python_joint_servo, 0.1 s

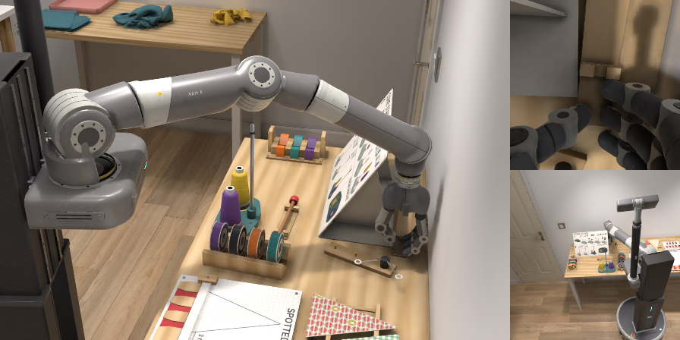R joints -30 83 -44 47 29 74 -13, 784 170 32, 3 -1 -100, 98 -20 3, 8, tips 0 -16 175, 30 15 178, 0 15 178, -30 15 178. Torso joints 900. Base. Camera 416 -1146 1010, 0 86 -51, 100 1 1
arm.servo_j([-0.525, 1.445, -0.771, 0.819, 0.507, 1.283, -0.222])
arm.gripper.move(0.008)
arm.move_thumb(0.000, -0.016, 0.175)
arm.move_index(0.030, 0.015, 0.178)
arm.move_middle(0.000, 0.015, 0.178)
arm.move_ring(-0.030, 0.015, 0.178)
torso.move(0.900)
base.move(0.000, 0.000, 0.000)

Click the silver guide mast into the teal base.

arm.servo_j([-0.522, 1.469, -0.775, 0.752, 0.492, 1.314, -0.188])
arm.gripper.move(0.009)
arm.move_thumb(0.000, -0.017, 0.176)
